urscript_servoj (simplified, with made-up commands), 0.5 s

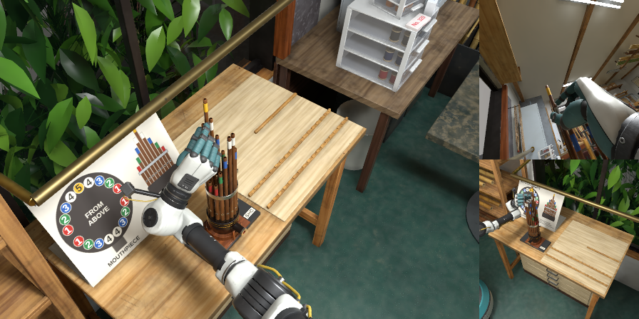R joints 43 32 35 -109 -94 150, 477 -633 411, 9 -96 27, -62 15 77, 9, tips 16 29 124, 16 62 126, 6 44 72, -9 41 64, -21 39 58. Torso joints 360. Base. Camera 139 -11 1136, 24 -60 -76, -93 -37 0
servoj([0.7516, 0.5563, 0.6060, -1.9014, -1.6473, 2.6174])
rq_move(232)
set_thumb([0.016, 0.029, 0.124])
set_index([0.016, 0.062, 0.126])
set_middle([0.006, 0.044, 0.072])
set_ring([-0.009, 0.041, 0.064])
set_little([-0.021, 0.039, 0.058])
set_torso([0.360])
set_base([0.000, 0.000, 0.0000])

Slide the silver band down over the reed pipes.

servoj([0.6709, 0.5763, 0.7265, -1.8686, -1.5836, 2.6199])
rq_move(242)
set_thumb([0.015, 0.032, 0.124])
set_index([0.016, 0.058, 0.126])
set_ring([-0.010, 0.041, 0.063])
set_base([0.000, 0.000, -0.0001])
